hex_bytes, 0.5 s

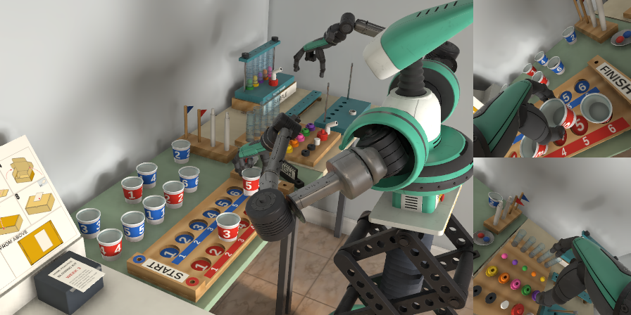R 277 688 1892, -5 100 3, -87 -6 49, 82, tips 15 -1 124, 24 95 125, 6 95 126, -10 41 66, -22 39 60. L 64 843 1415, -1 100 1, 87 2 -49, 48, tips 15 -15 124, 23 -77 125, 6 -79 125, -10 -43 56, -22 -42 51. Base. Camera 998, 1 49 87, 100 -2 0

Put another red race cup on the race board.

8008008008008008002528008008008008008008008008008008008008008008007E28189A9800800800A87800800800800800800800800800800800800800800800800800800
